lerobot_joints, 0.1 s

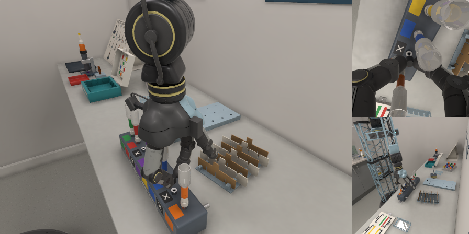R joints 33 68 2 109 7 2 -63, 538 -283 112, 3 1 -100, 91 41 4, 8, tips 0 -17 175, 30 99 175, 0 14 177, -30 103 173. Torso joints 858. Base. Camera 405 -584 434, 37 78 -50, 90 -44 -2
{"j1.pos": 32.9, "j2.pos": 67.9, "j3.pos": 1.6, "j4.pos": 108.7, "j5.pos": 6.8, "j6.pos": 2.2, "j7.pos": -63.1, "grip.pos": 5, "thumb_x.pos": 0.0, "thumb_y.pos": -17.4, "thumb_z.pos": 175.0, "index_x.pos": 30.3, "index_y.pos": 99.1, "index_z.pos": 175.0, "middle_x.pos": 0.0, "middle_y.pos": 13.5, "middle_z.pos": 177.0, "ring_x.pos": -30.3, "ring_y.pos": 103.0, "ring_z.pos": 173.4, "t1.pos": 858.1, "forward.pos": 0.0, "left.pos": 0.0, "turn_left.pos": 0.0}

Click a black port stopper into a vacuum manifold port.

{"j1.pos": 32.9, "j2.pos": 68.1, "j3.pos": 1.6, "j4.pos": 108.5, "j5.pos": 6.8, "j6.pos": 2.1, "j7.pos": -63.1, "grip.pos": 0, "thumb_x.pos": 0.0, "thumb_y.pos": 2.6, "thumb_z.pos": 166.0, "index_x.pos": 30.3, "index_y.pos": 98.9, "index_z.pos": 175.1, "middle_x.pos": 0.0, "middle_y.pos": -16.5, "middle_z.pos": 161.5, "ring_x.pos": -30.3, "ring_y.pos": 108.5, "ring_z.pos": 169.9, "t1.pos": 858.0, "forward.pos": 0.2, "left.pos": 0.0, "turn_left.pos": 0.0}
